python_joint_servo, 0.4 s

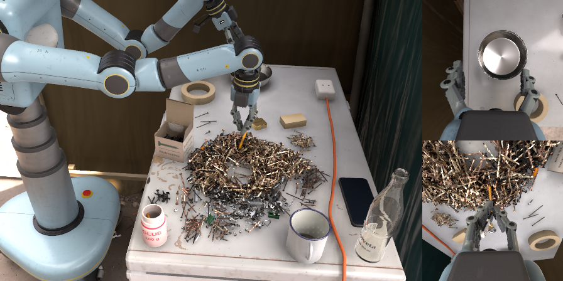R joints 79 -8 32 0 -104 113, 695 -141 58, 0 4 -100, -97 26 1, 0. L joints 53 0 90 -1 -106 0, 676 241 109, 51 0 -86, 0 -100 0, 104. Torso joints 309. Camera 660 -1060 743, -4 78 -63, 100 7 2
right.servo_j([1.377, -0.147, 0.565, -0.009, -1.819, 1.968])
right.gripper.move(0.000)
left.servo_j([0.931, -0.004, 1.572, -0.009, -1.857, -0.003])
left.gripper.move(0.104)
torso.move(0.309)

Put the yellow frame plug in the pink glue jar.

right.servo_j([1.286, -0.178, 0.728, -0.066, -1.813, 1.962])
right.gripper.move(0.022)
